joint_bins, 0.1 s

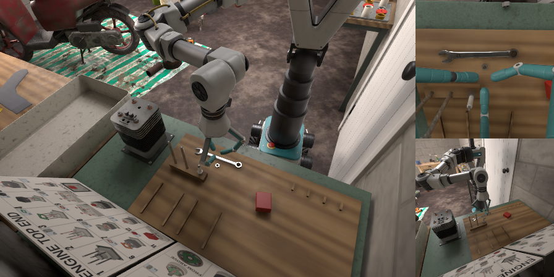R joints 69 52 -72 119 76 -96 13, 528 -216 60, 0 0 -100, 64 77 0, 22, tips 0 -17 167, 15 9 167, -15 8 167. Torso joints 316. Base. Camera 905 -74 662, -57 -25 -78, -32 94 -7

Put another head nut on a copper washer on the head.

126 128 127 127 126 130 128 31 128 128 128 128 128 128 128 128 128 128 128 128 128
